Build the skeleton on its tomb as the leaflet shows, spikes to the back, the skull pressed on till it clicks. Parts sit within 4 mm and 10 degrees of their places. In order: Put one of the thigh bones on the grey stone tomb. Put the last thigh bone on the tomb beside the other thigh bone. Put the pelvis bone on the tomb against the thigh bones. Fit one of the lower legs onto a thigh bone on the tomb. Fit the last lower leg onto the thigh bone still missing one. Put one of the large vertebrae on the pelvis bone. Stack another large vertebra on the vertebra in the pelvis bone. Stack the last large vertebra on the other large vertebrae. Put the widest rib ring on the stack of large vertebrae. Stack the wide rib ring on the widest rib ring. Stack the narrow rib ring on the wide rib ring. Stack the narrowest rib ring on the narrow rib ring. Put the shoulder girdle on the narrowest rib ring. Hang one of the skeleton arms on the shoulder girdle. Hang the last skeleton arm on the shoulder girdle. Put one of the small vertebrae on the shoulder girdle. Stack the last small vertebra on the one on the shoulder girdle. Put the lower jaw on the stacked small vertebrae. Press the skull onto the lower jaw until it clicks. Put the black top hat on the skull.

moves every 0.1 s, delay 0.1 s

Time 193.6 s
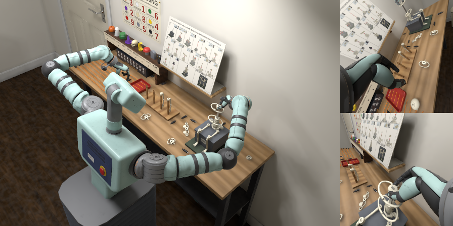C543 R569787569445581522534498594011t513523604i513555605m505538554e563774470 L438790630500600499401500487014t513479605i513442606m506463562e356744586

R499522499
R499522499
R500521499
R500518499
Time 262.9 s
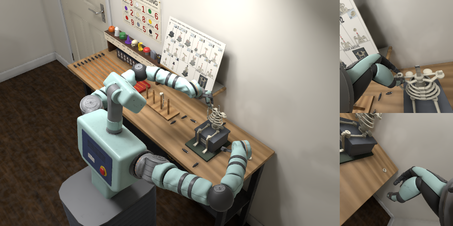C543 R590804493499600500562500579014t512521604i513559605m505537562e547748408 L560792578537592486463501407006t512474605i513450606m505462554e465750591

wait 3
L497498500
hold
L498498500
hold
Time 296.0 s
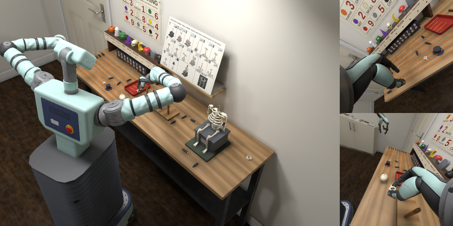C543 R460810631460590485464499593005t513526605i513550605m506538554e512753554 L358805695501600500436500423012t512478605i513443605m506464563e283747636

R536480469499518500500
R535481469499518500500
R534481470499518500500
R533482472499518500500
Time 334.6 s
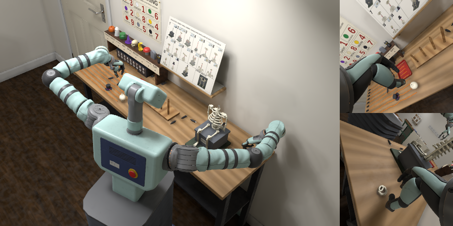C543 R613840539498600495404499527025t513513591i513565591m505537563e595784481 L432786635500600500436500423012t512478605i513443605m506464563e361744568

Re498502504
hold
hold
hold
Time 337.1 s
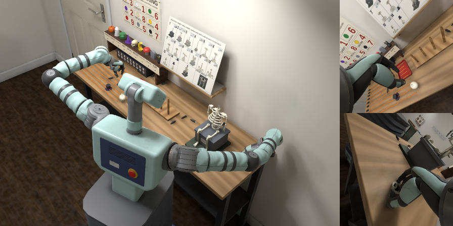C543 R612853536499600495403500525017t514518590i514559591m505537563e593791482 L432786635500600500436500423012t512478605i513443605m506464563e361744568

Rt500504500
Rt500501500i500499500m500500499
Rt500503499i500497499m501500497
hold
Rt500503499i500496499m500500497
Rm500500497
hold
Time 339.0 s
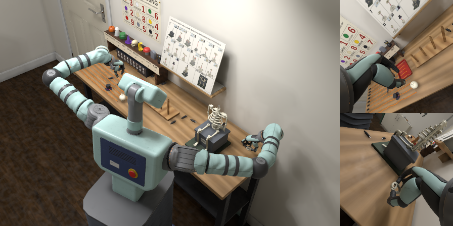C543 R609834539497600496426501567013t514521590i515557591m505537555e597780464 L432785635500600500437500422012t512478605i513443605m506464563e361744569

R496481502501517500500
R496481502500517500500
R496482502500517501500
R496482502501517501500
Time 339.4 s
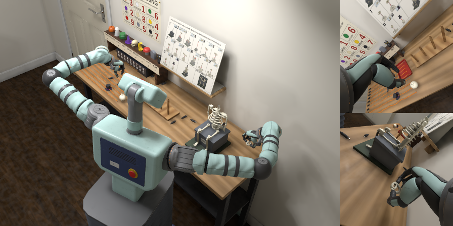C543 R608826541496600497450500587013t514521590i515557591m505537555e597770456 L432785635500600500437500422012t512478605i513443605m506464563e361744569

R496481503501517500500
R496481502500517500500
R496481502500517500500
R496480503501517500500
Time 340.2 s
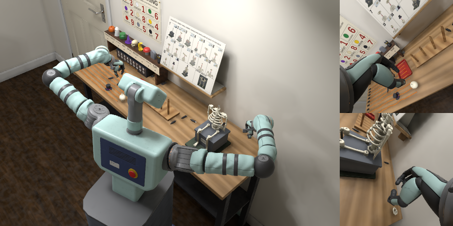C543 R604810544494600500499500600008t514524590i515552590m505538554e594758449 L432785635499600500437500422012t512478605i513443605m506464563e362744569

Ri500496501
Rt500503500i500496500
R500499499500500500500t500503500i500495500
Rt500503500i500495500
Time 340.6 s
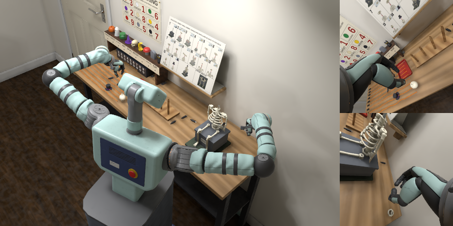C543 R604808544494600500504500600002t514528591i515548592m505537562e594757449 L432785635500600500437500422012t512478605i513443605m506464563e362744569

R499498499t500504500i500496500
Rt501500500i499503500
R504503499t500493500i499511500
R511510499500499500500t499487501i498517500
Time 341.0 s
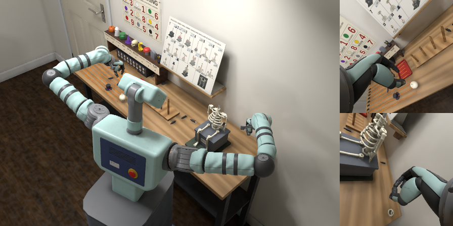C543 R604808544494600500504500600000t515531591i516544592m505537562e594757449 L432785635500600500437500422012t512478605i513443605m506464563e361744569

R519518500500497500500t498484500i498518500
R525524500500496500500
R528528500500496499500
R530530499500496499500
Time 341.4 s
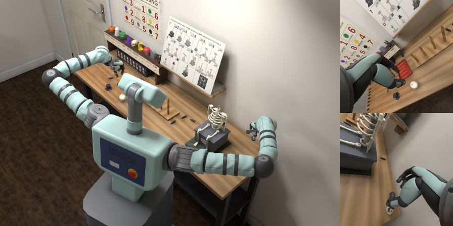C543 R614818544494600500500500600023t513515591i513565592m505537562e596765453 L432785635500600500437500422012t512478605i513443605m506464563e362744569

R532530499500495499500
R532530500501495499500
R530529500501496499500
R527526500500497499500
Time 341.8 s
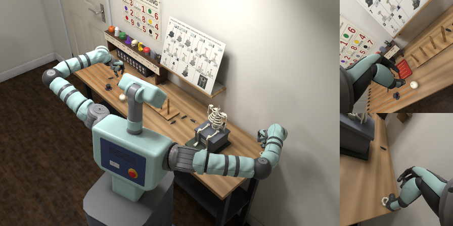C543 R626830544494600500493500600025t513513591i513566592m505537562e597775459 L432785635500600500437500422012t512478605i513443605m506464563e361744569

R520520500500497499500
R514514500
R507506500
R502500500
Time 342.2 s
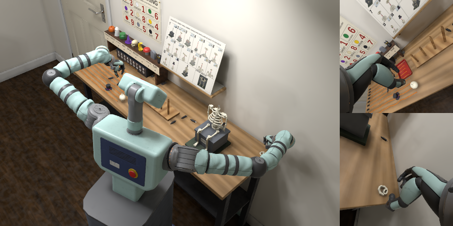C543 R636841544493600500488499599025t513513591i513566592m505537562e596784469 L432785635499600500437500422012t512478605i513443605m506464563e361744568

R500498499500500499500
hold
hold
hold
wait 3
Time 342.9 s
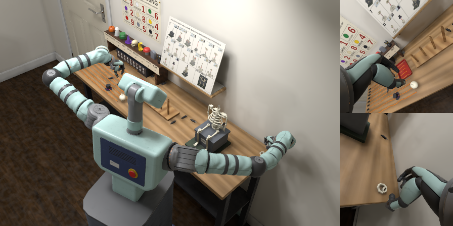C543 R637841545494600500488500599025t513513591i513566592m505537562e596784469 L432785635499600500437500422012t512478605i513443605m506464563e361744569

R495507499
R491516498
R492520498500501499500
R493520499
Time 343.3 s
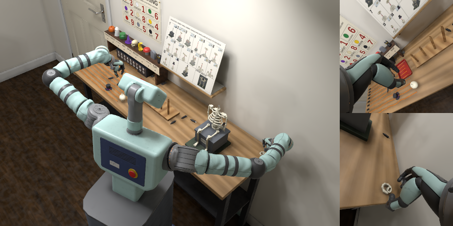C543 R635846544495600500489500599025t513513591i513566592m505537562e595786468 L432785635500600500437500422012t512478605i513443605m506464563e361744568

R496515499
R498510499
R499504499
R499501499
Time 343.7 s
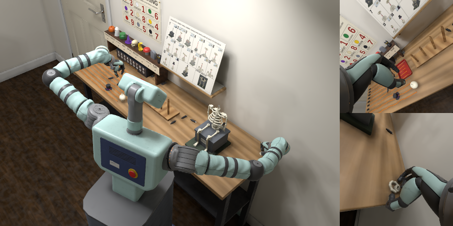C543 R633852544495600500489500599025t513513590i513565591m505537562e594790468 L432785635500600500437500422012t512478605i513443605m506464563e361744569

hold
Rt501502500i500497500
Rt501504500i501495500
hold
Ri501495500
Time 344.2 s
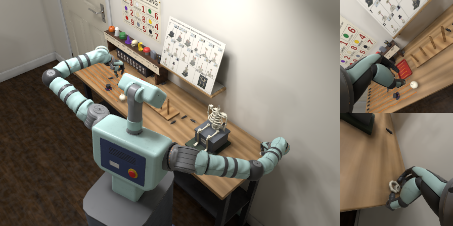C543 R633853544495600500489500599022t513515590i514563591m505537562e594790469 L432785635500600500437500422012t512478605i513443605m506464563e362744569

Rt500502501i500496501
Ri500496501
Rt500502501i500496501
Rt501504500i501495500
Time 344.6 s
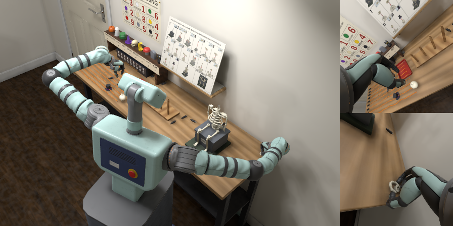C543 R633852544495600500489500599017t513518591i514557591m505537562e594790469 L432785635500600500437500422012t512478605i513443605m506464563e362744569

Rt501504500i501495500
Rt500500499i500499500
Rt500502499i500498499m500500499
Rt500503499i500497499m500500497
Rt500504499
Rm500500497
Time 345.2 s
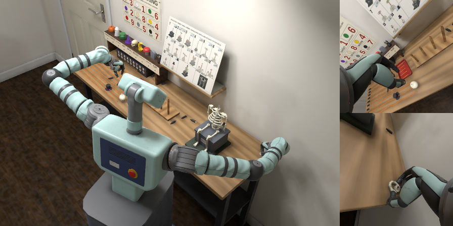C543 R633853544495600500489500599013t514520590i514556591m505537560e594790469 L432785635500600500437500422012t512478605i513443605m506464563e362744569

Rm500500497
hold
hold
R498493498499498500500i501496499m500500497
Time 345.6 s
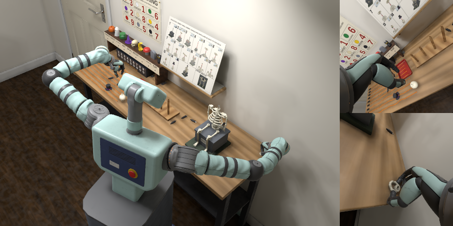C543 R633853544495600500489500599013t514521590i514556591m505537557e594790469 L432785635500600500437500422012t512478605i513443605m506464563e362744569

R494487497499495500500
R487483495500491500500t500501500e503489493
R481482492501487500500t500499500i500497499m500501500e503488490
R477484490500484501500t500500499m500500501
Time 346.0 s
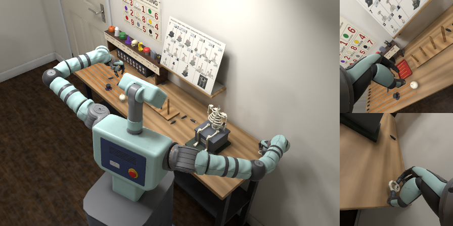C543 R628847542496600499476500597013t514520591i515556592m505537554e596785464 L432785635499600500437500422012t512478605i513443605m506464563e361744568

R476485490500483501500i500496499
R477486491500483501500t500503499i501495499
R478487491500482501500
R477489490500482500500t500504499i501495498
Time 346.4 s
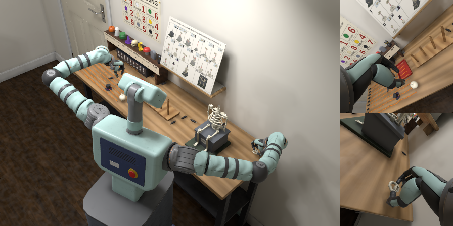C543 R619842539496600498455500589013t514520590i514555592m505537555e596783461 L432785635500600500437500422012t512478605i513443605m506464563e361744569

R477490490500482500500m500500499
R477491491500482501500
R477493491500483501500
R477495490499483501500
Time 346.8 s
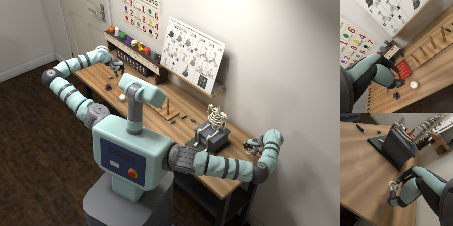C543 R609838535497600497432500574012t514521591i515555592m505537555e596781458 L432785635500600500437500422012t512478605i513443605m506464563e361744569

R477496490499482501500
R477498491500482501500
R477499491500482500500
R477500491500482500500
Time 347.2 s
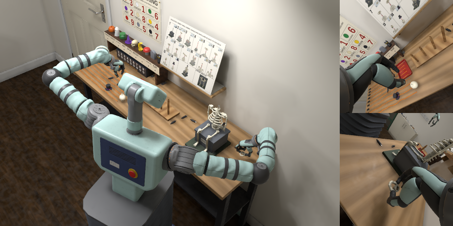C543 R599837531498600496415500553012t514521591i515555592m505537554e596780457 L432785635499600500437500422012t512478605i513443605m506464563e361744569

R477501490500483501500
R477502490500483501500
R477503491500482500500
R477504491500482500500
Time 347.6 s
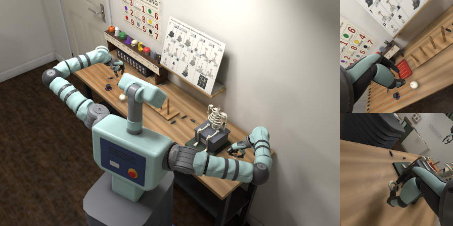C543 R589839527499600496404500528012t514521591i515555592m505537554e596780457 L432785635499600500437500422012t512478605i513443605m506464563e361744569

R476505490499483501500t499501499i500496498
R475506489499483501500m500500501e500503505
R475506490500483500500m500500502
R476507490500484500500
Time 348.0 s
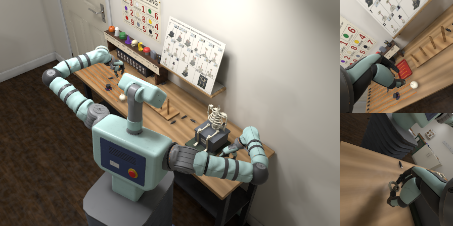C543 R579842523500600495400500501013t514521591i514555592m505537555e596782458 L432785635499600500437500422012t512478605i513443605m506464563e361744569

R477507490500485501500
R482505492500489501500
R488503495500493500500
R493501497
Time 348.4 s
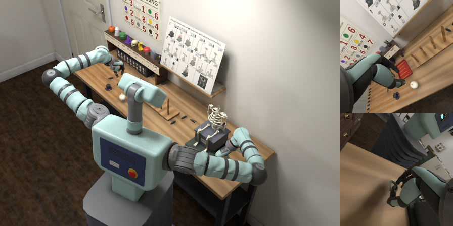C543 R570845520501600496402500481013t514521591i514555591m505537556e595784459 L432785635500600500437500422012t512478605i513443605m506464563e361744569

hold
hold
R500499499
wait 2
R499501499503499500500
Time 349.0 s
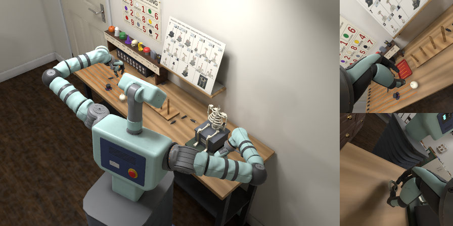C543 R569845520501600495402500480013t514521591i514555591m505537556e595785459 L432785635500600500437500422012t512478605i513443605m506464563e361744569

R499504500507498501500
R499506500511497501500
R499507499513497502500
R499507499513497502500
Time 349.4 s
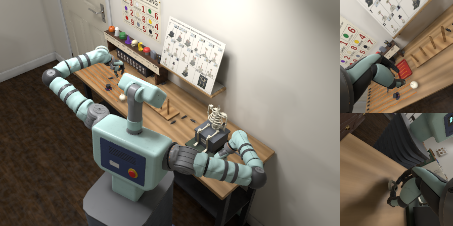C543 R568848520500600508403502476012t514521591i514555591m505537556e595787456 L432785635500600500437500422012t512478605i513443605m506464563e361744569

R499507499510498501500
R500507499505499501500
R500506499502500500500
R499503499
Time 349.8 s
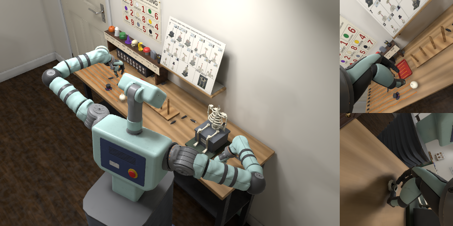C543 R568852521497598520403503474012t513521591i515555591m505537556e593790451 L432785635500600500437500422012t512478605i513443605m506464563e362744569

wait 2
R500500499t500501500i500499500
Rt500501500i500499500
Rt500499500i500501500
Rt500498500i500502500
Rt500496500i500503500
Rt500496500i500503500
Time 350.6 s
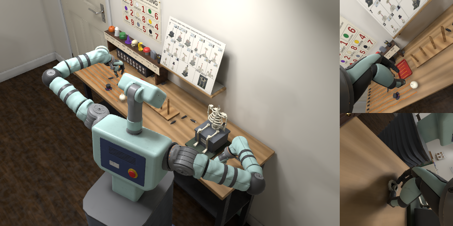C543 R568852521498598520403503474014t513520590i514556591m505537556e593790451 L432785635500600500437500422012t512478605i513443605m506464563e362744569

Rt499492500i499509500m500500502
Rt500495500m500500504
Rt500497500i499506500m500500505
hold
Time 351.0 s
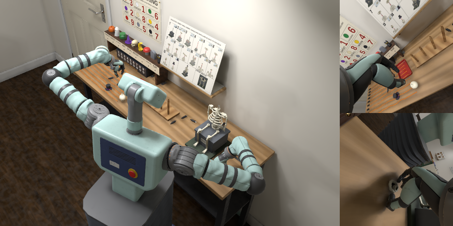C543 R568852521498598520403503474024t513513591i514564591m505537558e593790451 L432785635500600500437500422012t512478605i513443605m506464563e362744569

R500494500
R500486500500501500500m500500501
R498481502499506500500
R496480507499511500500
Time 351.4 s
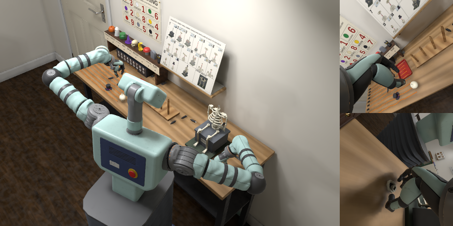C543 R568849521498598520403503475026t513513591i513566591m505537562e593788451 L432785635500600500437500422012t512478605i513443605m506464563e362744569

R497481511499514500500
R498483513499516501500
R503485513499517501500
R510486509498517500500
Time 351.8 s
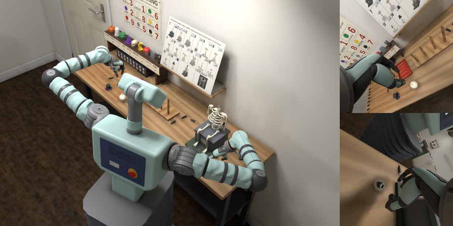C543 R567842525502598518400503495026t513513591i513566591m505537562e594784451 L432785635500600500437500422012t512478605i513443605m506464563e362744569

R515488505498517500500
R517491503499517501500
R518492501499517501500
R519492501499518500500
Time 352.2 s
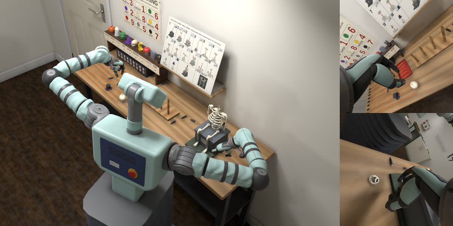C543 R573837529505599514402502522026t513513591i513566591m505537562e594780449 L432785635500600500437500422012t512478605i513443605m506464563e362744569

R518493500499518500500
R517494499499517501500
R518494499499517501500
R518494499499517501500
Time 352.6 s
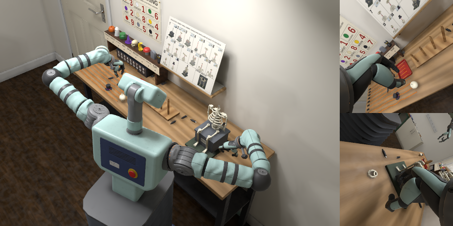C543 R582834529507599510412502547026t513513591i513566591m505537562e594775445 L432785635500600500437500422012t512478605i513443605m506464563e362744569

R518494499499517501500
R518495499499517501500
R518495499499518501500
R518494498499518501500
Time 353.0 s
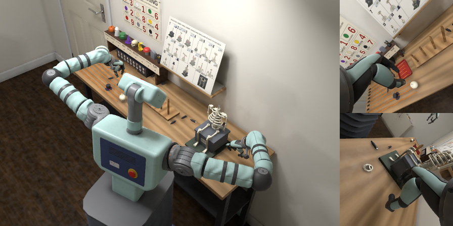C543 R590832529508600506427501569026t513513591i513566591m505537562e593770442 L432785635500600500437500422012t512478605i513443605m506464563e362744569

R518494498499517501500
R519495498499517501500
R519495498499517501500
R520494498499518501500
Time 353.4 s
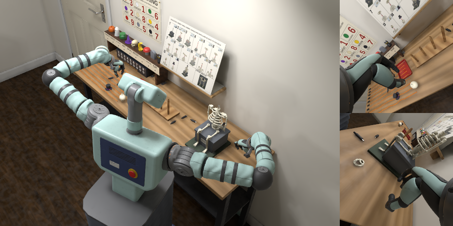C543 R599830528506600503449501586026t513513591i513566591m505537562e593766441 L432785635500600500437500422012t512478605i513443605m506464563e362744569

R520494498500518501500
R521494498500517501500
R521494497500516501500
R520494497500515501500
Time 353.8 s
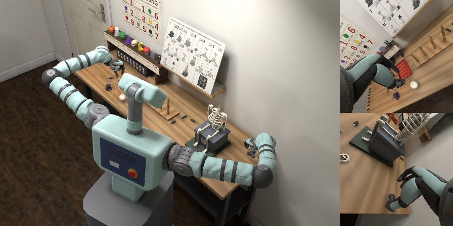C543 R608828528504600500474501597026t513513591i513566591m505537562e592762440 L432785635500600500437500422012t512478605i513443605m506464563e362744569

R517495498500513501500
R512496499500509501500
R508497499500505500500
hold
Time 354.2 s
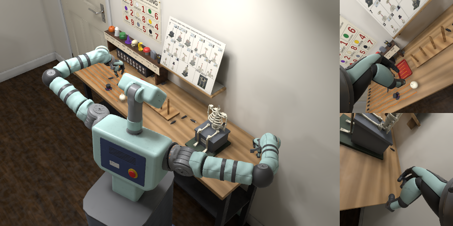C543 R616827527502600499493501600026t513513591i513566591m505537562e592761440 L432785635500600500437500422012t512478605i513443605m506464563e362744569

hold
hold
hold
hold
B500504497
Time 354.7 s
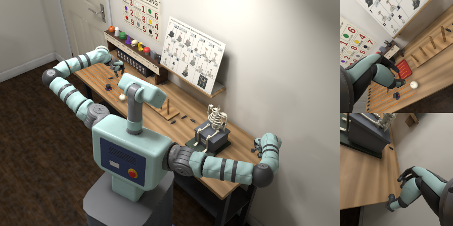C543 R617827527502600499495501600026t513513591i513566591m505537562e592761440 L432785635500600500437500422012t512478605i513443605m506464563e362744569

B500512491
B501520485
B501528479
R496496501 B501536473
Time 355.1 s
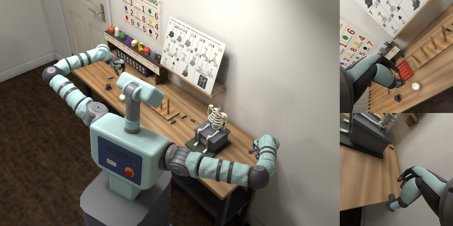C543 R613827524502600499498501600026t513513591i513566591m505537562e587761439 L433785638499600500434500425012t512478605i513443605m506464563e360744574

B502544468
B502550463
B503555459
B503559456
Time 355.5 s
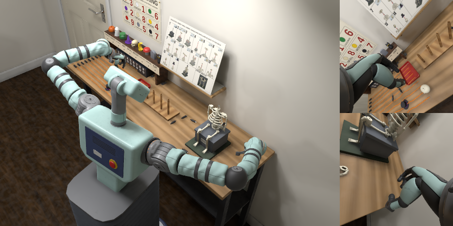C543 R599827519502600499509501600026t513513591i513566591m505537562e566760437 L432785652499600500427500432012t512478605i513443605m506464563e353744593

B504563453
B504566451
B504568450
B504568449
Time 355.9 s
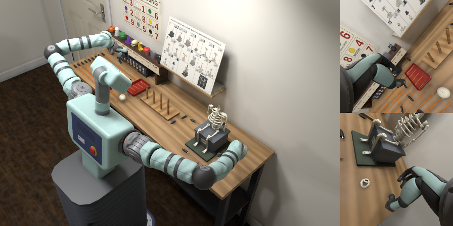C543 R577827514502600499525501597026t513513591i513566591m505537562e528761439 L435785673499600500416500445012t512478605i513443605m506464563e347744632

B504567449
B504566451
B504564453
B503560455
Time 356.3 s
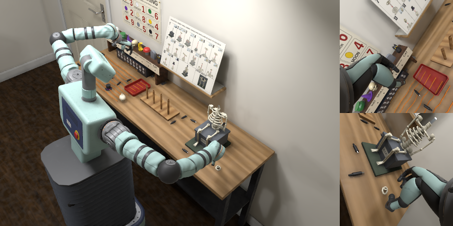C543 R559826513502600498538501592026t513513591i513566591m505537562e504761444 L439785690500600500410500457012t512478605i513443605m506464563e347744656

B503555459
B503551462
B502544467
B501537473
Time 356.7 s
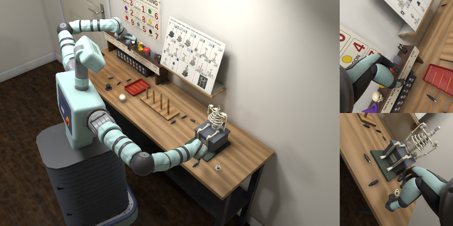C543 R542826514502600498550501587026t513513591i513566591m505537562e478761453 L446786704500600500405500469012t512478605i513443605m506464563e350744684

B501530478
B501522483
B501513490
hold
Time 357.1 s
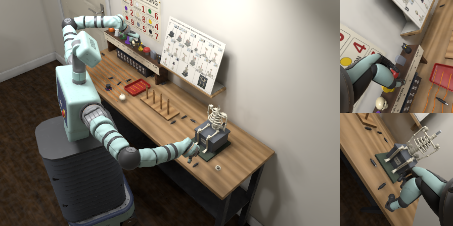C543 R534826515502600498555501583026t513513591i513566591m505537562e464761459 L449786711500600500403500475012t512478605i513443605m506464563e354744699

hold
hold
hold
hold
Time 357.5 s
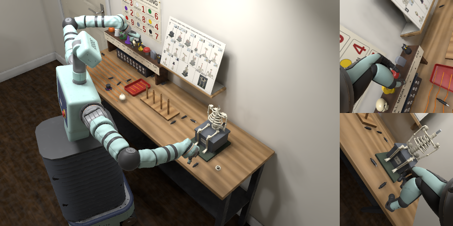C543 R534827514501600498555501583026t513513591i513566591m505537562e463760459 L450785711499600500403500475012t512478605i513443605m506464563e354744700

hold
hold
hold
hold
